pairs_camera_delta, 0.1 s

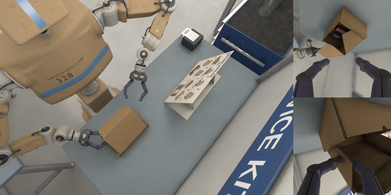R -221 245 911, 94 24 26, 25 -97 -1, 0, tips 0 -7 142, 0 7 145. L -69 0 890, -22 94 25, 97 19 12, 60, tips 0 39 146, 0 -38 146. Base. Camera 1049, -1 -36 -93

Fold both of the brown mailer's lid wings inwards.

R: position x=+0 y=-1 z=+2 rotation rx=+0.4 ry=-0.3 rz=-0.3 thumb thumb_x=+0 thumb_y=+17 thumb_z=-8 index index_x=+0 index_y=-38 index_z=-33 | L: position x=-9 y=+16 z=-27 rotation rx=+5.5 ry=+5.4 rz=+6.4 grip=+1 thumb thumb_x=+0 thumb_y=+0 thumb_z=+0 index index_x=+0 index_y=+0 index_z=+0 | base forward=+0 left=+0 turn_left=+0.0
